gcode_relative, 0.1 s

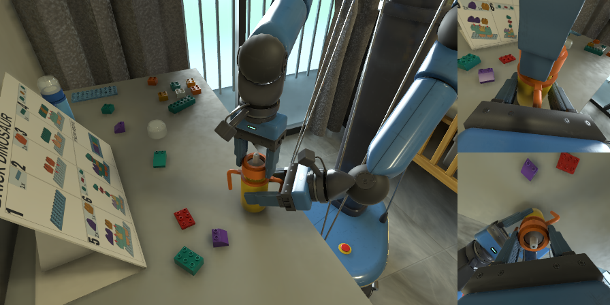R 499 56 123, 0 0 -100, 34 -94 0, 57. L 497 58 56, 52 -79 -34, -84 -55 0, 59. Base. Camera 811 382 533, -46 -61 -64, -79 61 -2

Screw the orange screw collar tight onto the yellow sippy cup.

T1 G91 G1 X0.2 Y0.1 Z-0.4 A0.1 B-0.1 C0.6 S51.6
T2 G91 G1 X0.0 Y0.0 Z0.0 A0.0 B0.0 C0.0 S50.3
